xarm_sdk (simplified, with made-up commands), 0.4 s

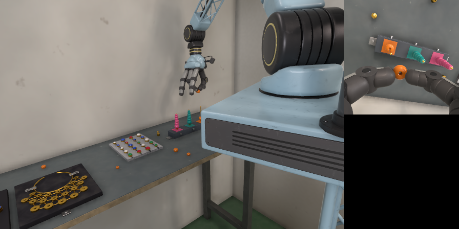R 578 -374 201, -13 15 -98, 3 99 15, 13, tips 0 -21 158, 30 94 176, 0 15 160, -30 94 176. Base. Camera -55 582 457, 62 -72 -31, -77 -63 -7
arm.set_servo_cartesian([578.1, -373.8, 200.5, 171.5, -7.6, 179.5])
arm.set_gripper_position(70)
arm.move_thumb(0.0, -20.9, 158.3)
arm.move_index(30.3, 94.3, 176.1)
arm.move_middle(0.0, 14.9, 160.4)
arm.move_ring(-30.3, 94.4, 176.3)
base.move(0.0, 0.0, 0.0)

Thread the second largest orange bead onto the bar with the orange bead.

arm.set_servo_cartesian([571.0, -381.2, 163.0, 171.9, -7.8, 214.3])
arm.set_gripper_position(0)
arm.move_thumb(0.0, -17.2, 156.8)
arm.move_index(30.3, 94.2, 176.2)
arm.move_middle(0.0, 9.3, 157.9)
arm.move_ring(-30.3, 95.0, 176.3)
base.move(0.1, 0.0, 0.0)
